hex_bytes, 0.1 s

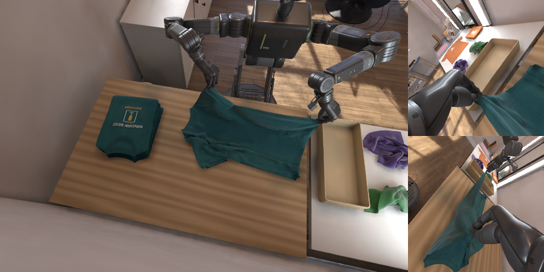R 17 818 633, -9 97 -23, 93 -1 -38, 0, tips 14 44 124, 22 49 125, 8 54 128, -13 47 122, -28 49 109. L 525 859 448, 0 100 0, -83 0 56, 0, tips 12 -46 124, 21 -47 125, 2 -51 126, -12 -47 122, -27 -49 109. Base. Camera 1070, -1 92 40, 100 1 0

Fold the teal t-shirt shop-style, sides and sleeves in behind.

7E08057F7800800800FFF8008008008008008008008008008008008008008008008217F57EE800800800FFF800800800800800800800800800800800800800800800800800800
